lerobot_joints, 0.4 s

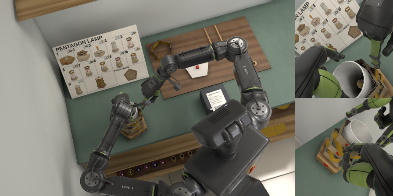R joints 88 41 -89 101 98 -54 -17, 476 -63 158, 0 0 -100, 28 96 0, 0, tips 33 78 95, 29 109 121, 6 40 65, -10 38 59, -22 38 54. L joints 94 37 -89 106 70 -65 44, 510 60 200, -1 0 -100, -86 51 1, 96, tips 15 12 123, 23 -103 125, 6 -106 125, -10 -40 66, -22 -39 59. Torso joints 386. Base. Camera -182 429 1740, 38 -27 -88, -71 -70 -9
{"right_j1.pos": 87.6, "right_j2.pos": 40.7, "right_j3.pos": -88.7, "right_j4.pos": 100.6, "right_j5.pos": 98.1, "right_j6.pos": -54.1, "right_j7.pos": -16.8, "right_grip.pos": 0, "right_thumb_x.pos": 32.9, "right_thumb_y.pos": 78.0, "right_thumb_z.pos": 94.8, "right_index_x.pos": 29.0, "right_index_y.pos": 109.5, "right_index_z.pos": 121.5, "right_middle_x.pos": 5.5, "right_middle_y.pos": 39.7, "right_middle_z.pos": 64.5, "right_ring_x.pos": -9.9, "right_ring_y.pos": 37.8, "right_ring_z.pos": 58.9, "right_little_x.pos": -21.9, "right_little_y.pos": 37.9, "right_little_z.pos": 54.1, "left_j1.pos": 93.7, "left_j2.pos": 36.7, "left_j3.pos": -88.6, "left_j4.pos": 106.0, "left_j5.pos": 69.5, "left_j6.pos": -64.7, "left_j7.pos": 44.0, "left_grip.pos": 100, "left_thumb_x.pos": 15.3, "left_thumb_y.pos": 11.9, "left_thumb_z.pos": 123.1, "left_index_x.pos": 23.4, "left_index_y.pos": -103.5, "left_index_z.pos": 125.1, "left_middle_x.pos": 6.1, "left_middle_y.pos": -106.4, "left_middle_z.pos": 125.4, "left_ring_x.pos": -9.7, "left_ring_y.pos": -40.2, "left_ring_z.pos": 65.8, "left_little_x.pos": -21.5, "left_little_y.pos": -39.2, "left_little_z.pos": 59.2, "t1.pos": 386.4, "forward.pos": 0.0, "left.pos": 0.0, "turn_left.pos": 0.0}

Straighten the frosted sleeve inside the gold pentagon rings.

{"right_j1.pos": 87.7, "right_j2.pos": 40.7, "right_j3.pos": -88.7, "right_j4.pos": 100.6, "right_j5.pos": 98.1, "right_j6.pos": -54.1, "right_j7.pos": -16.8, "right_grip.pos": 0, "right_thumb_x.pos": 33.2, "right_thumb_y.pos": 78.4, "right_thumb_z.pos": 94.6, "right_index_x.pos": 29.1, "right_index_y.pos": 110.1, "right_index_z.pos": 120.8, "right_middle_x.pos": 5.6, "right_middle_y.pos": 39.7, "right_middle_z.pos": 64.4, "right_ring_x.pos": -10.1, "right_ring_y.pos": 38.0, "right_ring_z.pos": 59.4, "right_little_x.pos": -21.7, "right_little_y.pos": 38.0, "right_little_z.pos": 54.0, "left_j1.pos": 91.5, "left_j2.pos": 36.9, "left_j3.pos": -89.4, "left_j4.pos": 106.4, "left_j5.pos": 67.0, "left_j6.pos": -63.3, "left_j7.pos": 44.9, "left_grip.pos": 84, "left_thumb_x.pos": 15.4, "left_thumb_y.pos": 2.5, "left_thumb_z.pos": 124.2, "left_index_x.pos": 23.3, "left_index_y.pos": -96.0, "left_index_z.pos": 125.4, "left_middle_x.pos": 6.0, "left_middle_y.pos": -95.8, "left_middle_z.pos": 125.5, "left_ring_x.pos": -9.7, "left_ring_y.pos": -40.5, "left_ring_z.pos": 65.6, "left_little_x.pos": -21.4, "left_little_y.pos": -38.8, "left_little_z.pos": 59.0, "t1.pos": 386.4, "forward.pos": 0.0, "left.pos": 0.1, "turn_left.pos": 0.0}
